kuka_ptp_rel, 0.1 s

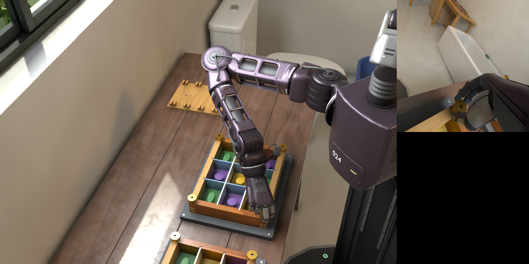R joints 94 60 -120 143 61 -36 14, 302 -77 77, 0 1 -100, 23 97 1, 16, tips 11 25 104, 22 52 105, 5 55 105, -9 36 47, -18 35 42. Torso joints 652. Base. Camera 737 564 1076, -28 -69 -67, -89 44 -7

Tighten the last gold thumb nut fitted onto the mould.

PTP_REL {A1 0.12, A2 0.02, A3 -0.08, A4 0.00, A5 0.35, A6 -0.08, A7 -0.17}
GRIP(1.2)
SET_thumb({thumb_x -5.1, thumb_y -11.5, thumb_z 5.0})
SET_index({index_x 2.1, index_y 6.2, index_z 2.9})
SET_middle({middle_x 0.1, middle_y 7.1, middle_z 3.7})
